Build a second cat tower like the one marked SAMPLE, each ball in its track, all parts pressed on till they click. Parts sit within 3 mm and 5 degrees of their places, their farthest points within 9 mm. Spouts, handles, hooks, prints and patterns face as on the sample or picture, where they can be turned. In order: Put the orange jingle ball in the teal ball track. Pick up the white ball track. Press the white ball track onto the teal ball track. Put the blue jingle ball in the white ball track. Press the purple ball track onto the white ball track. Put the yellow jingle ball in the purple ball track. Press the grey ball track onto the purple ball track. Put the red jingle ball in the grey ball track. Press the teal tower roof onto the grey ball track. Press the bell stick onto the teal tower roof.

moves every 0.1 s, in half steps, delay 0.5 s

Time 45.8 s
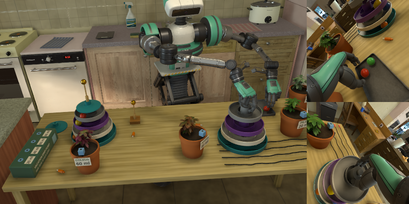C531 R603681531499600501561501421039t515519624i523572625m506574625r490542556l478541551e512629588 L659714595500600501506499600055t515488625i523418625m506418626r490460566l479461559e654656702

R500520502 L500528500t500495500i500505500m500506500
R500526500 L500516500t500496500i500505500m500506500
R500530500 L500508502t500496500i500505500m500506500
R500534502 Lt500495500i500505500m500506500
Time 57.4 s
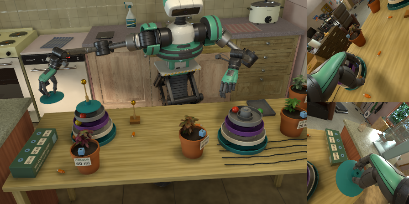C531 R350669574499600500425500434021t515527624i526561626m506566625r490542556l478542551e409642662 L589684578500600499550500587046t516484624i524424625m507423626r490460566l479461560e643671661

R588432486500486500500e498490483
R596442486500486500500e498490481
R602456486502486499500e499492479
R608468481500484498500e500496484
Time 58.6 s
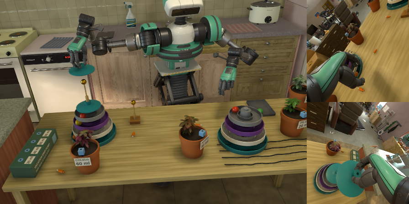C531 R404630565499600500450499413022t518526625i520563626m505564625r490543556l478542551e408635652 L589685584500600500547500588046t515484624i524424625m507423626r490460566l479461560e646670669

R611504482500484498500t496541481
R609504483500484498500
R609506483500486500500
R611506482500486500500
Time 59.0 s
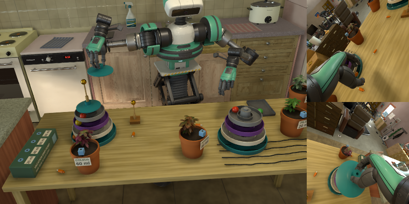C531 R428630561499600500461500408021t521526625i519563626m504562624r490543556l478542551e408633646 L589685584500600500547500588046t515484624i524424625m507423626r490460566l479461560e646670669

R611506482500486500500t499541481m499482492
R609506483500484498500
R609508483500484498500t501538485i502477491m500483493e538472437
R610508481500486500500t504541482i501476490m501480491e542468436
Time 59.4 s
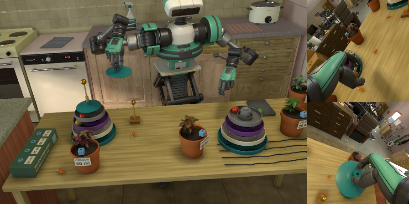C531 R453631557499600500471500404022t517526625i519563626m506564625r490543556l478542551e410628636 L589685584500600500547500588046t515484624i524424625m507423626r490460566l479461560e646670669

R611506482498486500500i499478490m501479490
R611508482499486498500t509540482i497481491
R611508484500484498500t512540483i499481492
R609508483500484500500t516540483i496486494m496477489
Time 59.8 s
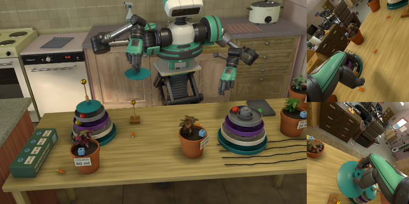C531 R477633554499600501482501402022t511526624i519562626m504565625r490543556l478542551e416623621 L589685584500600500547500588046t515484624i524424625m507423626r490460566l479461560e646670669

R610508481498486500500t519539483
R610510481499486498500
R609510483500484498500t517540482i497483492m499476488
R609510483500486500500
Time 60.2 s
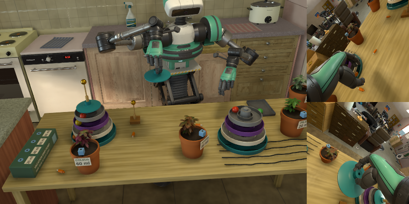C531 R501635549500600500493500400019t502528623i523556624m509567626r490543556l478542551e427616606 L589685584500600500547500588046t515484624i524424625m507423626r490460566l479461560e646670669

R610510481498486500500e586486468
R610510481499484498500t507541482i497479491m496478490 Le503496503
R610510481499484498500
R610510481498486500500
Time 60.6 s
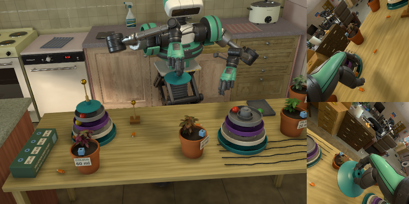C531 R526637546499600501504501400021t511527624i523560626m506567626r490543556l478542551e444613594 L589685584500600500547500588046t515484624i524424625m507423626r490460566l479461560e646670669

R608516481500486500500
R608520481500486498500t509541481m496478489
R608524481499486498500
R606530481499484498500
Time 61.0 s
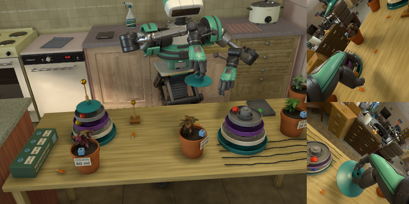C531 R550639541499600501516501401022t514526624i523560626m510566625r490543556l478542551e463610586 L589685584500600500547500588046t515484624i524424625m507423626r490460566l479461560e646670669

R601540482499484498500
R595552482498486500500t504542481m499481491
R582566483498486500500
R565580487499486498500
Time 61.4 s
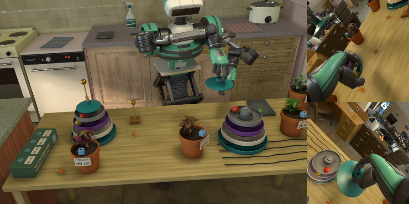C531 R574643537499600501526501403022t515526624i522560626m507566625r490543556l478542551e484611584 L589685584500600500547500588046t515484624i524424625m507423626r490460566l479461560e646670669

R542582490499488498500t501542481
R520570493499490498500
R505546495499494498500t500542481m499483492
R499520498
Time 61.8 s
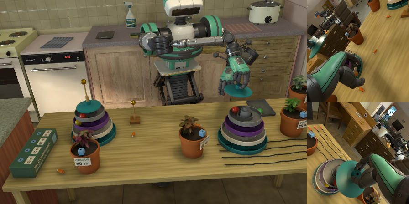C531 R596653534499600501537501407021t519526625i522561626m506563624r490543556l478542551e506615587 L589685584500600500547500588046t515484624i524424625m507423626r490460566l479461560e646670669

hold
hold
Rt500541481
R499500498500500498500
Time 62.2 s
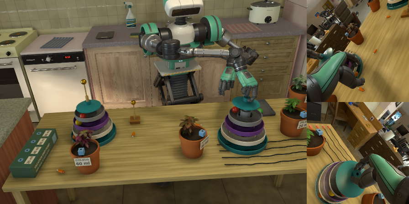C531 R604670532500600501545501411021t519526625i522561626m506563624r490543556l478542551e516624590 L589685584500600500547500588046t515484624i524424625m507423626r490460566l479461560e646670669

R499502494500500492500
R499508494500500490500
R499514496501500494500
R500516500m500480491
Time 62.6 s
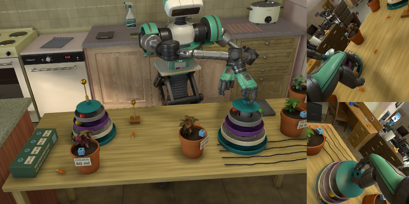C531 R604671532500600500545500411021t518526625i522561626m506564625r490543556l478542551e515625590 L589685584500600500547500588046t515484624i524424625m507423626r490460566l479461560e646670669

R501516502
R500520500
R500530500t505540482i498480492m498478490
R499530498t506538484i499482493m497479490
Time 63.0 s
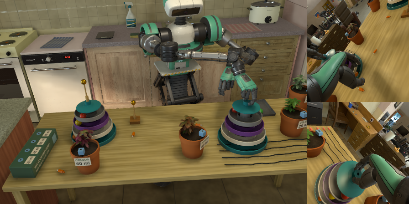C531 R604672531505600501545498411022t514526624i522561626m506565625r490543556l478542551e513626589 L589685584500600500547500588046t515484624i524424625m507423626r490460566l479461560e646670669

R498536500t508539483
R499538498t508541482m499478490
R499536496t509541482i495483492m501480491
hold
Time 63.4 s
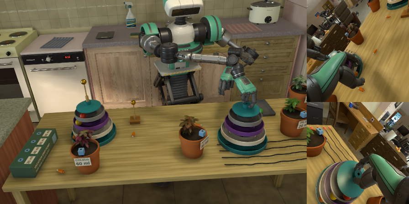C531 R604676531505600501545498411021t511526624i522559625m508566626r490543556l478542551e513628589 L589685585500600500547500588046t515484624i524424625m507423626r490460566l479461560e646670669

R497534495
hold
hold
R495520495t505521494i499492497m501489497
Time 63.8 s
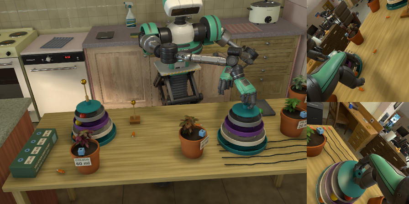C531 R604677532506600500546497411018t510527624i525555624m504567625r490543556l478542551e513629589 L589685585500600500547500588046t515484624i524424625m507423626r490460566l479461560e646670669

R496510493t499500500i500499500m500499500
R496506493t500499500i500501500m500501500
R495504495t500499500i499502500
R496500499t501499500i500503500m500502500
R498494501t500498500i500503500m500502500
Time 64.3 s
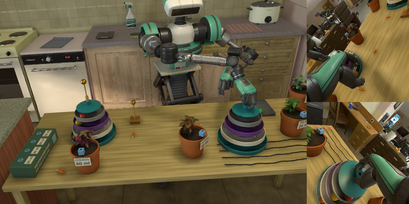C531 R605678532506600500546497411018t510528623i522555624m504567624r490543556l478542551e513629589 L589685585500600500547500588046t515484624i524424625m507423626r490460566l479461560e646670669

R496472501t502493500i500515501m500510501r500498504l501498502
R491450502500502498500t504489500i501525500m501515501l501497503
R463448507501504496500t504486500i500525500m501518501r500498507l500498505
R433458514501504496500t503486500i500518500m501516500l500499504
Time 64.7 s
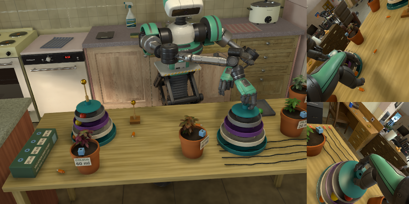C531 R604678531505600501545498411023t509525624i523556624m505568624r490543556l478542551e513629589 L589686584500600500547500588046t515484624i524424625m507423626r490460566l479461560e646670669

R407476518501504494500m501508500r500500504
R396494522503506495500m501502500r500500502l501500502e380504477
R391506523503508495500i501500500m500498500r500500502
R393512525503506495500m500497500l500500502
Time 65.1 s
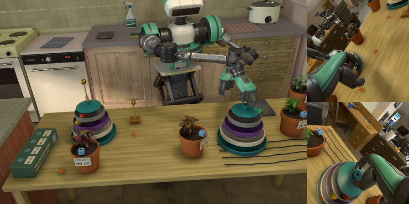C531 R603672531506600501545498411042t512518624i523572625m505578625r490541559l479540553e511626588 L589685584500600500547500588046t515484624i524424625m507423626r490460566l479461560e646670669

R393514525503506495500r500500501
R392516527505506495500
R391516527505506495500
R392514527503506495500
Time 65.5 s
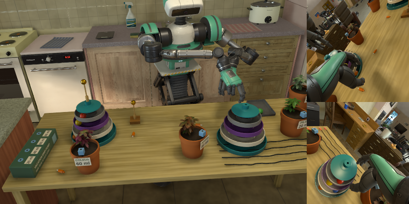C531 R586667535510600501541497409071t514505624i523589625m506592625r490541564l479539557e489624582 L589685584500600500547500588046t515484624i524424625m507423626r490460566l479461560e646670669

R394512530503506497500
R393512532503506497500
R392510531503506495500
R393508532503506495500
